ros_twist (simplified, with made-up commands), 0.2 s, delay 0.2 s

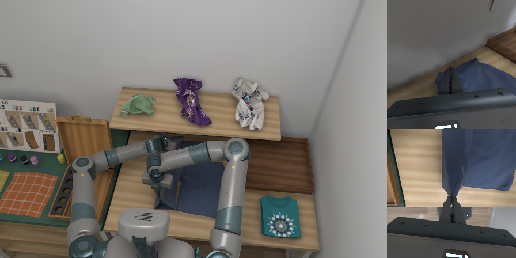R 446 47 175, 0 0 -100, -15 -99 0, 7. L 849 4 105, 69 -45 -57, -47 -87 12, 3. Base. Camera -360 -208 1637, 64 7 -76, 10 -99 -1

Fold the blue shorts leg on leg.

right_twist: {linear: {x: 0.010, y: -0.095, z: 0.040}, angular: {x: -0.03, y: -0.01, z: 0.10}}
right_gripper: {position: 0.006}
left_twist: {linear: {x: 0.013, y: -0.040, z: 0.028}, angular: {x: -0.06, y: -0.03, z: 0.03}}
left_gripper: {position: 0.000}
cmd_vel: {linear: {x: 0.000, y: 0.000}, angular: {z: 0.00}}
